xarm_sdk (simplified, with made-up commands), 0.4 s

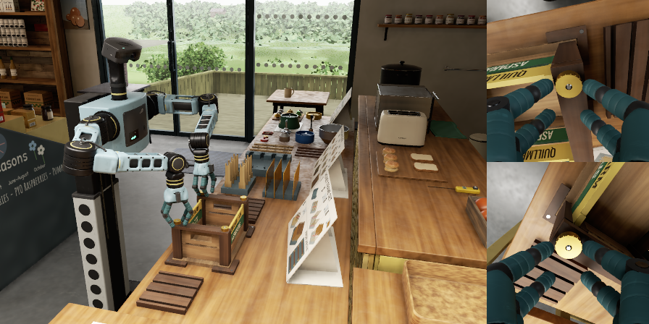R 410 -303 954, 5 -7 -100, 84 54 0, 27, tips 18 -21 131, 19 22 131, -19 22 131, -19 -22 131. L 423 -31 952, 9 -2 -100, 19 98 0, 28, tips 18 22 131, 19 -22 131, -19 -21 131, -19 22 131. Base. Camera 949 -1544 1676, -22 91 -35, 97 24 0
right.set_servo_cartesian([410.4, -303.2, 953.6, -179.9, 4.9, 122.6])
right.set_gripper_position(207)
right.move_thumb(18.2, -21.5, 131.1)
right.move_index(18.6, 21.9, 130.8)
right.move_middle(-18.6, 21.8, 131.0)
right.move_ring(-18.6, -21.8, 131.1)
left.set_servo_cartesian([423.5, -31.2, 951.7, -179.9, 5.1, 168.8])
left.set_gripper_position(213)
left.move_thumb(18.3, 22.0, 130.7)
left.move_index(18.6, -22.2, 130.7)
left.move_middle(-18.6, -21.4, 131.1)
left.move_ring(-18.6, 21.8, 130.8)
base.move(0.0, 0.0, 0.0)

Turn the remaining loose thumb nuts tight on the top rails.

right.set_servo_cartesian([400.1, -305.5, 953.5, -180.2, 5.0, 89.4])
right.set_gripper_position(61)
right.move_thumb(18.1, -15.5, 129.7)
right.move_index(18.6, 14.6, 129.1)
right.move_middle(-18.6, 13.4, 129.0)
right.move_ring(-18.6, -13.4, 129.1)
left.set_servo_cartesian([418.5, -40.1, 951.5, -180.0, 4.8, 135.7])
left.set_gripper_position(146)
left.move_thumb(18.3, 18.1, 130.7)
left.move_index(18.6, -15.6, 129.8)
left.move_middle(-18.6, -13.6, 130.1)
left.move_ring(-18.6, 15.4, 129.8)
base.move(-0.1, 0.1, 0.0)
